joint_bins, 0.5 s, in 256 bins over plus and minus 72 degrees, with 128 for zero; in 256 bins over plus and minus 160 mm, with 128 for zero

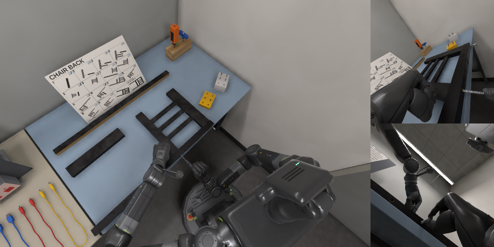R joints 36 10 -103 92 -104 -91 101, 346 99 13, 97 25 4, -6 6 100, 0, tips 15 37 125, 16 54 126, 7 45 63, -10 43 56, -22 42 51. L joints 67 70 -76 128 43 -32 42, 455 163 34, 23 -27 -93, -78 53 -35, 0, tips 21 -44 80, 17 -49 125, 6 -43 75, -10 -40 66, -23 -39 60. Torso joints 202. Base. Camera 209 270 930, 34 -27 -90, -50 -86 7

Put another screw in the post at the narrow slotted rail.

128 128 128 128 128 128 129 0 128 128 128 128 128 128 128 128 128 128 128 128 128 128 128 128 128 128 128 128 128 128 0 128 128 128 128 128 128 128 128 128 128 128 128 128 128 128 128 128 128 128
